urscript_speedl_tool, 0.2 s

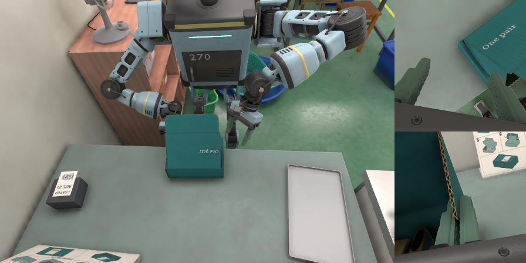R -200 820 561, -6 0 -100, -100 2 6, 3. L 80 701 508, -32 89 -32, -62 6 78, 73. Base. Camera 1280, -7 79 61, 100 9 0

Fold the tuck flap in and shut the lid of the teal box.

speedl(in_tool([0.000, 0.000, 0.000, 0.00, 0.00, 0.00]), a=5) # right
rq_move(244) # right
speedl(in_tool([0.085, 0.057, -0.006, -0.14, -0.33, 0.64]), a=5) # left
rq_move(76) # left
set_base([0.000, 0.000, 0.00])
